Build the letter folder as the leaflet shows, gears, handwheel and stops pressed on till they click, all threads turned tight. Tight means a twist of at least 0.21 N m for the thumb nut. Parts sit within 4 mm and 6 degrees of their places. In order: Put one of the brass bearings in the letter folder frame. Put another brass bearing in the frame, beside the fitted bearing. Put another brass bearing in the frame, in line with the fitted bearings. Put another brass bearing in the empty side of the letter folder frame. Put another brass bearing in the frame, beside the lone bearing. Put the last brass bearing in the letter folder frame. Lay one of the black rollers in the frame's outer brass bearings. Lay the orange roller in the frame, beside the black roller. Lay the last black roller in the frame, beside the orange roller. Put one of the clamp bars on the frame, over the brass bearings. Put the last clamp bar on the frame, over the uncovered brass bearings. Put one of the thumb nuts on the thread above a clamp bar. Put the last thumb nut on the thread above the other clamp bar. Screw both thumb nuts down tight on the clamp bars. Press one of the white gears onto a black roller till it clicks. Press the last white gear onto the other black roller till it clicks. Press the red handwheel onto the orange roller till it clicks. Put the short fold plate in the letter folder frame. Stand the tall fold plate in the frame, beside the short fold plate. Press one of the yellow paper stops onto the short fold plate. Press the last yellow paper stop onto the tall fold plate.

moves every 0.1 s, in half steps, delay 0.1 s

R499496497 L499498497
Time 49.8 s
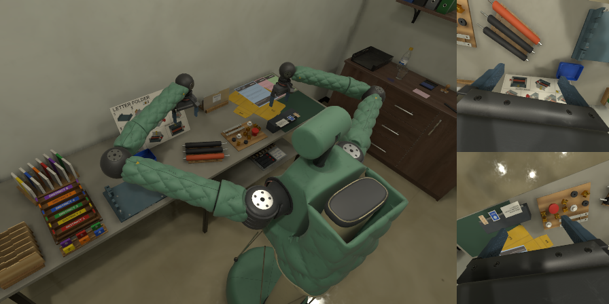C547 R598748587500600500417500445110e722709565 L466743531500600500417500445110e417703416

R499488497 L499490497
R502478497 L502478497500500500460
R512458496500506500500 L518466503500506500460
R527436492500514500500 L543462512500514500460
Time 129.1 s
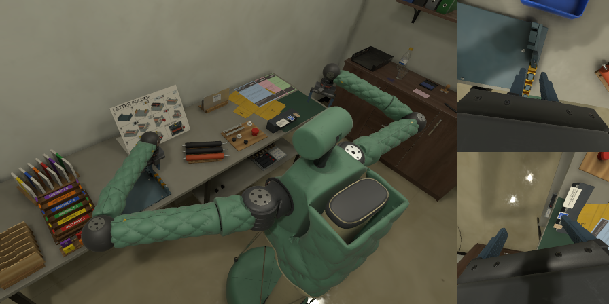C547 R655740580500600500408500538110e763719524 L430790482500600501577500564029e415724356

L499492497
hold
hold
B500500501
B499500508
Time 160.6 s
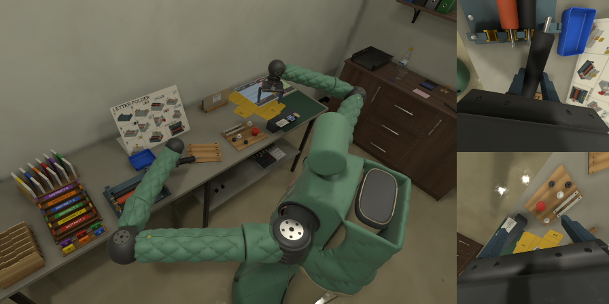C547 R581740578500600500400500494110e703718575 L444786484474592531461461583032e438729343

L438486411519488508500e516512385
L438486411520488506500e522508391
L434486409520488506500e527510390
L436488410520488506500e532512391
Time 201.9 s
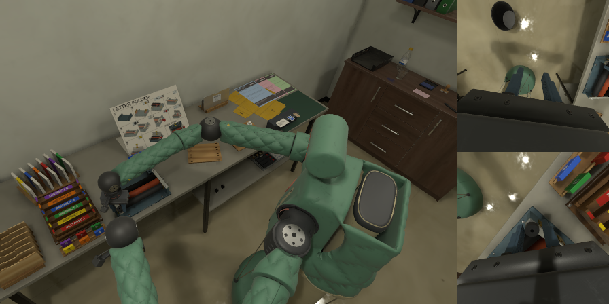C547 R400793423500600500400500493036e503724497 L444740340501600499460501592038e506717236

R513440509
R527422521500498500503
R556426549500494500500
R584446575499490502500
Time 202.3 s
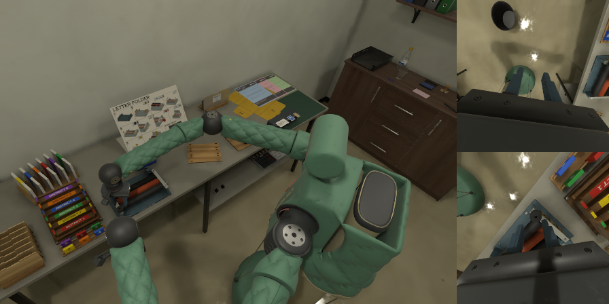C547 R406781427500600500400500491036e506716506 L444740340501600499460501592038e506717236

R601472594498488499500
R607492595498488499500
R608504594499488497500
R608508594501488498500
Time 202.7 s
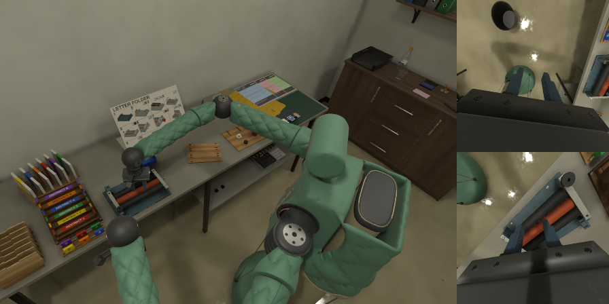C547 R427778446499600500402499482039e520714533 L444740340501600499460501592038e506717236

R606508593501488498500
R607508595499488497500e578502595
R607508595499488497500
R609506599500488500500
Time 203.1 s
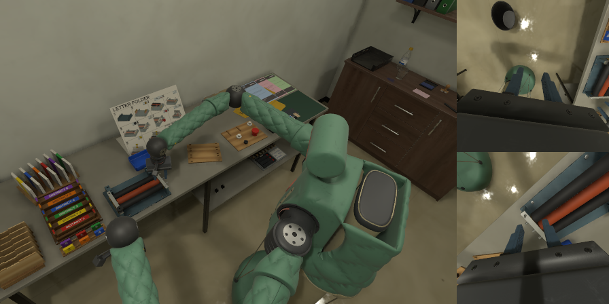C547 R448780465499600500403499474039e537713555 L444740340501600499460501592038e506717236

R608506597500488500500
R610508598499488497500
R608508594499488497500
R605508594501488498500e608504569
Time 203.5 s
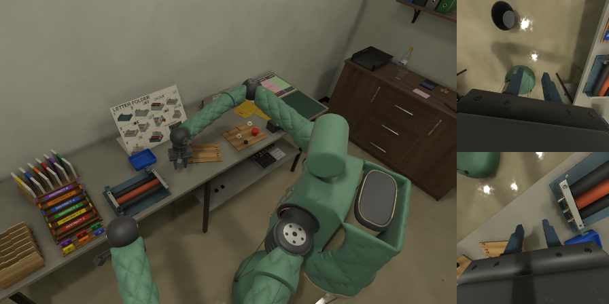C547 R470781485499600500406499466039e560715573 L444740340501600499460501592038e507717236

R607508595501488498500e614502564 Le492496504
R607506595501488498500e618500557
R608510594498488499500e628512554
R604502596500488500500e631506547 Le489498505
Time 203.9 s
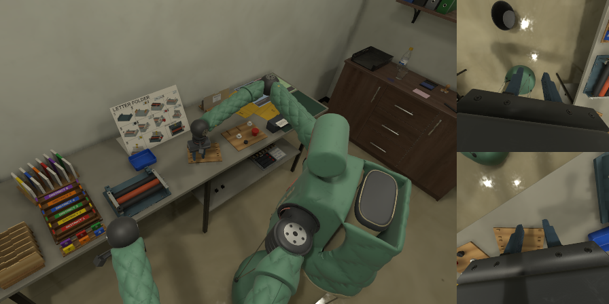C547 R491783504499600500409499458039e587715586 L444740340501600499460501592038e507717235

R607506595500488500500e632508538
R608510594501488498500e637512531 Le488510506
R607502595501488498500e639502523
R604510592499488497500e638510515
